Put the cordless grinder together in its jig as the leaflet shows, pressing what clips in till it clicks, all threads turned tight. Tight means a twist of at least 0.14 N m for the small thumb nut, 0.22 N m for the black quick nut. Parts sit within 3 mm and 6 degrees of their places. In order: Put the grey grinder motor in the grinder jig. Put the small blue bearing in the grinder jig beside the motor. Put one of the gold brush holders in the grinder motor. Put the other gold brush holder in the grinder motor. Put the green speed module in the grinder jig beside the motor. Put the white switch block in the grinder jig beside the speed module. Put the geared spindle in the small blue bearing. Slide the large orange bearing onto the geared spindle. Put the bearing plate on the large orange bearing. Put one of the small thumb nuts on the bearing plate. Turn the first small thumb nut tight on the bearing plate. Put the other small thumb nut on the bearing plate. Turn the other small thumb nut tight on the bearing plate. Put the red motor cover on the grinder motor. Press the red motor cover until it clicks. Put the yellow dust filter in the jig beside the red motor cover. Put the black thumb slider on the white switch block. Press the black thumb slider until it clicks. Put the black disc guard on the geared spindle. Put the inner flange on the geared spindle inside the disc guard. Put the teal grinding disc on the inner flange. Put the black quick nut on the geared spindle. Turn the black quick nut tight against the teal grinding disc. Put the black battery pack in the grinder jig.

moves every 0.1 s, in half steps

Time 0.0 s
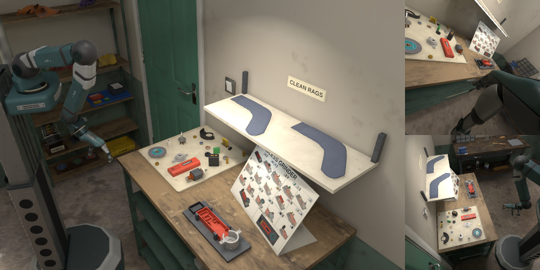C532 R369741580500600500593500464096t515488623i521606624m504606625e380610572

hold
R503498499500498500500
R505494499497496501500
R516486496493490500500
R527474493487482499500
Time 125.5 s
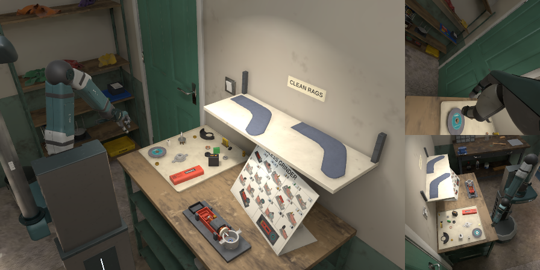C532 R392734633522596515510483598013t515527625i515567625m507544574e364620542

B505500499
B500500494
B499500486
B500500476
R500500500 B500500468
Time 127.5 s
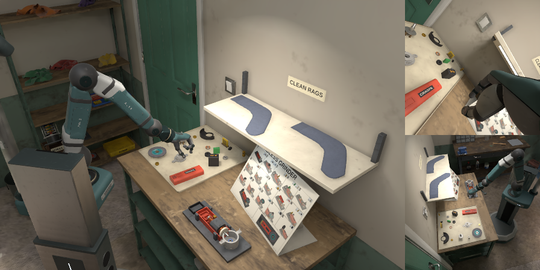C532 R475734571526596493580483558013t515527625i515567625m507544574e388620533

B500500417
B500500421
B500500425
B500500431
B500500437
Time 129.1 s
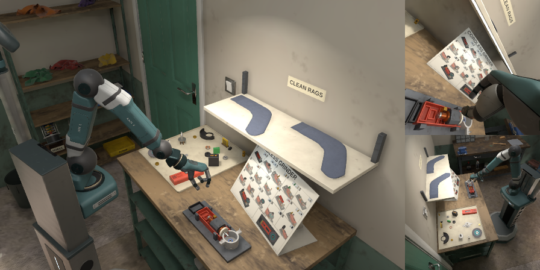C532 R491734516521596483597482518013t515527625i515567625m507544574e397620519

R500514500e500514500
R500530500e497532501
R500544500e500546500
R500554500e507548500
R500554500e507546500
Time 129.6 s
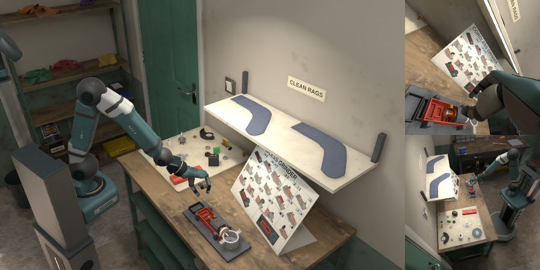C532 R491744516520596483597483518013t515527625i515567625m507544574e398627519

R500550500e504546500
R500544500e500544500
R500542500e498544499
R501542498e498544499
R501542498e498544499
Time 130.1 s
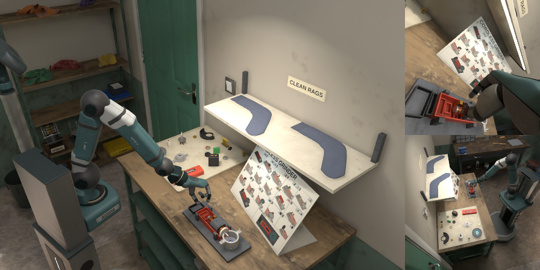C532 R492754516520596483597483518013t515527625i515567625m507544574e398639519

R500544500e500544500
R500542500e498544499
R500536500e493542500
R500522500e488532500
hold
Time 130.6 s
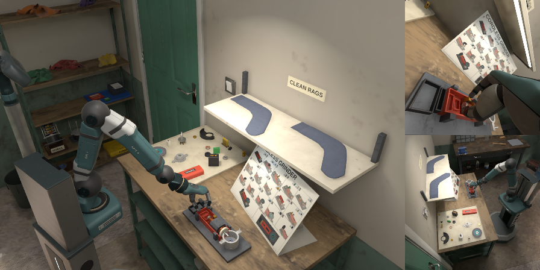C532 R492764516521596483597482518013t515527625i515567625m507544574e397650519

R500500500
hold
hold
hold
R501500505500498500500
R507502516500496500500
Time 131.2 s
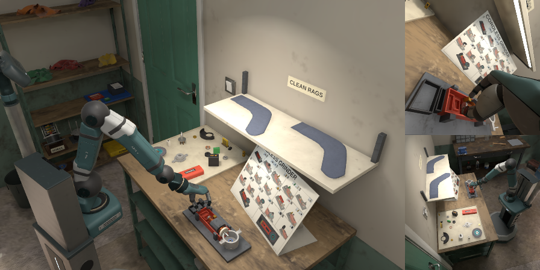C532 R492764516521596483597482518013t515527625i515567625m507544574e397650519

R517502541500490500500
R529502564500486500500
R538502584500480500500
R544502597500480500500
R544504604500480500500
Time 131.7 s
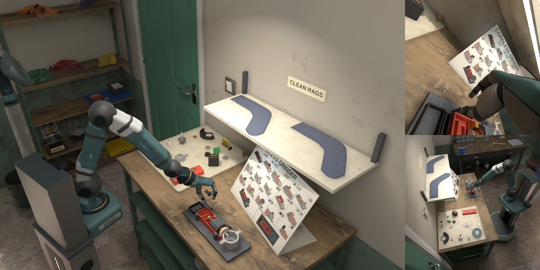C532 R498764530522596485594483529013t515527625i515567625m507544574e403652522

R544504604501480498500
R543504606501480498500
R542502605500482500500
R543502606502482501500
R543502606500484500500
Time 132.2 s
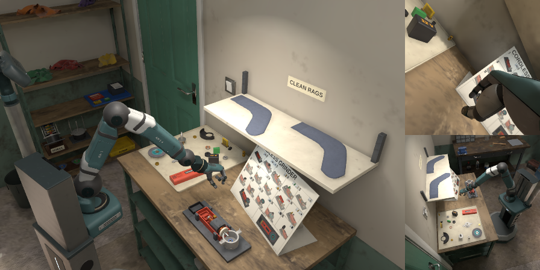C532 R511765558524596489587483546013t515527625i515567625m507544574e413657530

R543504606501484498500
R544502604501484498500
R543502603501486498500
R543502603501486498500
R543504603501488498500
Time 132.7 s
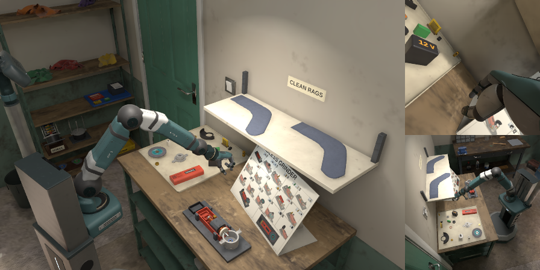C532 R523765583526596493580483557013t515527625i515567625m507544574e423666540

R543504603500488500500
R544502601500488500500
R544502601501490498500
R544502601501490498500
R543504603501490498500
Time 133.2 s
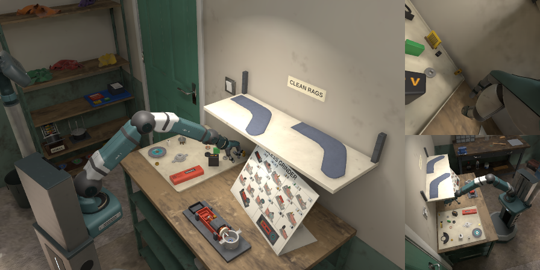C532 R535766609526597495574483565013t515527625i515567625m507544574e433680552

R545502602501490498500
R544502601501492498500
R542502593501492498500
R536502580501494498500
R523502554501496498500
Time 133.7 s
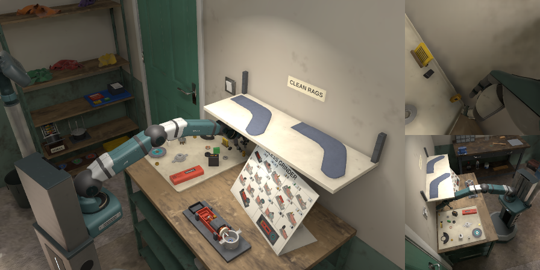C532 R546767633526597497569483570013t515527625i515567625m507544574e441705564

R512500531
hold
R502498504
hold
R500500500500500500500
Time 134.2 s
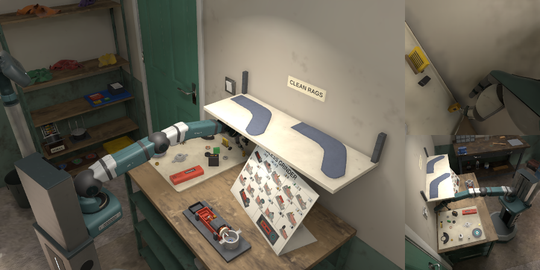C532 R547767637526596498568483571013t515527625i515567625m507544574e443713566

R500500500
hold
hold
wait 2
R500504500
R500510500502502501500
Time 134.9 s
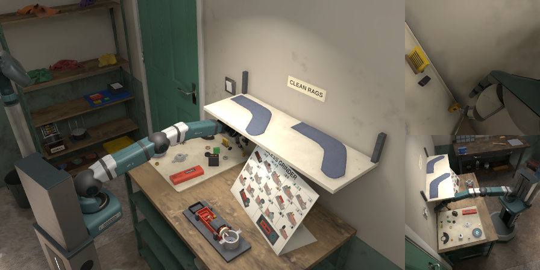C532 R547767637526596498568483571013t515527625i515567625m507544574e443714566

R500522500503504502500
R501530498505506503500
R499534497
R498532499502502501500
R500522500
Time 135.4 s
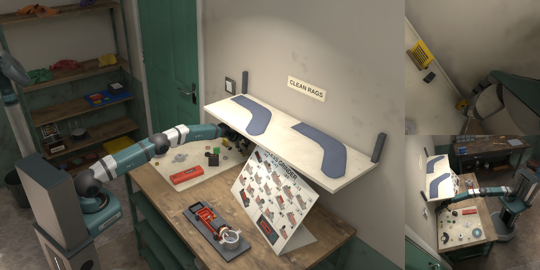C532 R547774636525597500571482568013t515527625i515567625m507544574e443715566

R500512500
R500504500
hold
Rt500507500i500495500
hold
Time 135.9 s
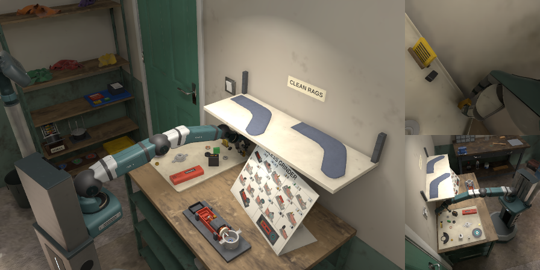C532 R547776637525597500571482568009t515530625i515564625m507544574e443716566

Ri500495500
Rt500506500i500495500
Rt500505500i500495500
Rt500505500i501495500
Rt500503499i500497499
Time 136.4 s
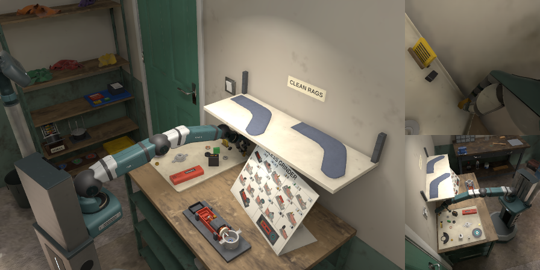C532 R547776637525597500571482568001t515536625i516560626m507544574e443716566

Rt501507497i501493497m500500498
Rt501508497i501492497m500500497
Rt501509497i501491497
Ri501492498m500500497
R500494500m500500497
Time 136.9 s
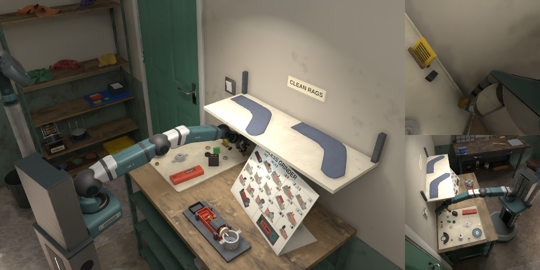C532 R547776637525597500571482568000t515536624i516559625m507544571e443716566

R499484497m500500497
R496464491
R492450479500502500500m500500497
R480454453501504498500
R467470426501506498500
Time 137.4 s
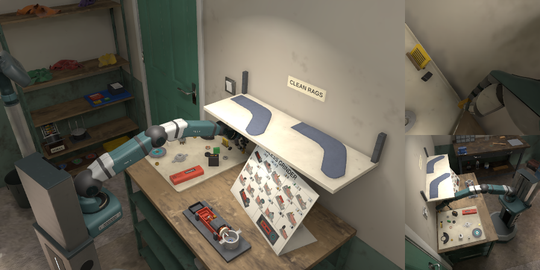C532 R544767630526597500572481567000t515536624i516559626m507544567e441703563

R457482409500508500500m500500497
R454490402500510500500
R453494396500510500500
R453496396500510500500m500501498
R456496396500512500500
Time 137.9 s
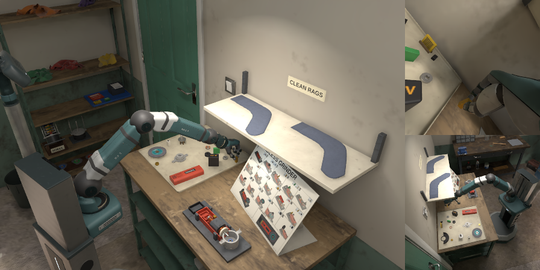C532 R532764605527596499577479560001t515536624i516559626m507545564e431677551

R456496396500512500500
R456496396500512500500
R456494396500512500500
R457494397500512500500
R457494394498514499500
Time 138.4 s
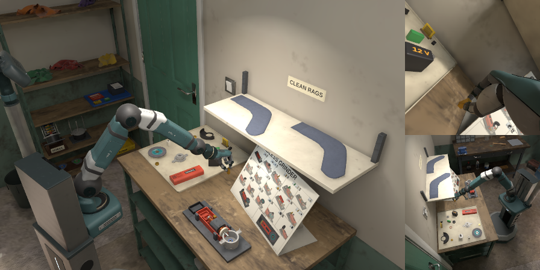C532 R521763580528596497583477551001t515536624i516559626m507545563e421664539

R456496396500514500500
R457496397500516500500
R457494397500516500500
R457494394498516499500
R457494394498518499500
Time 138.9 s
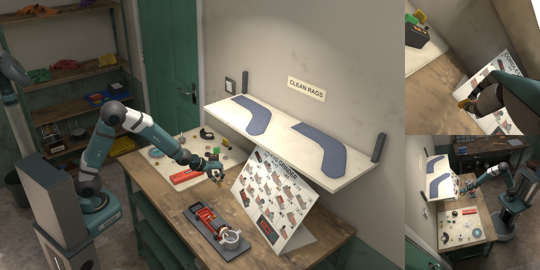C532 R509761554529595493589476540001t515536624i516559626m507545563e410655529

R457494394500518500500
R456494396500520500500
R457494394498520499500
R458494395498522499500
R458496395498522499500
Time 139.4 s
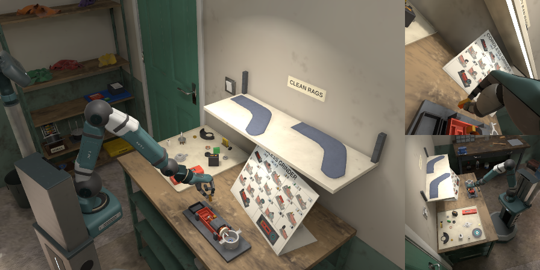C532 R497760529529595488594474523001t515536624i516559626m507545563e399650522

R460496403500522500500
R465496415500520500500
R476496439500514500500
R490498463498508499500
R497500482
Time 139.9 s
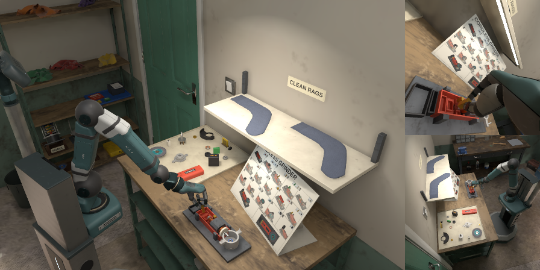C532 R490759513528595485596473511001t515536624i516559626m507545563e392648518

R500500493
hold
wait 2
R500494500
R500486500e500486500
R500476500e503474499
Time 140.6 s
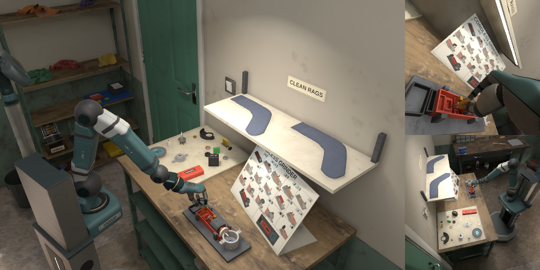C532 R490757513528595484596474511001t515536624i516559626m507545563e391648518

R500466500e504464500
R500458500e500458500
R500450500e496454500
R500446500e491454499
R500450500e495456501
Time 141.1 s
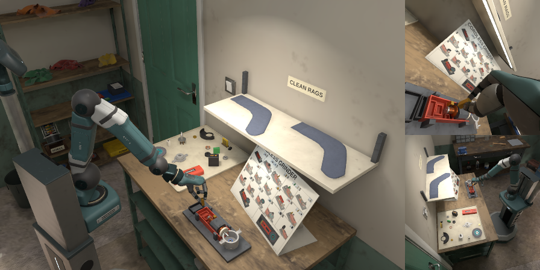C532 R490746513528595484596474511001t515536624i516559626m507545563e391637518

R500452500e496456500
R500458500e500456500
R500458500e500458500
R500460500e503458499
R500456500e500456500
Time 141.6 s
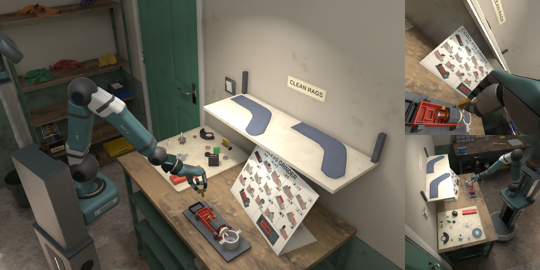C532 R490735513528595484596474511001t515536624i516559626m507545563e390626518

R500458500e502456501
R500454500e500456500
R500458500e500456500
R500454500e498456499
R500458500e500456500
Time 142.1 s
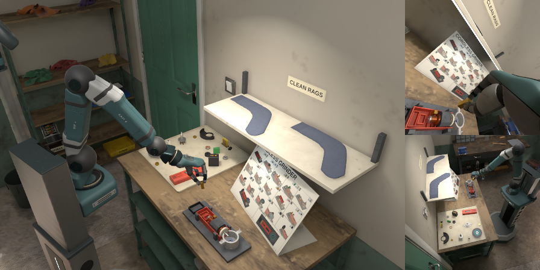C532 R490724513528595484596474511001t515536624i516559626m507545563e390615518

R500456500e500456500
R500460500e503456499
R500454500e498456499
R500454500e498456499
R500456500e500456500
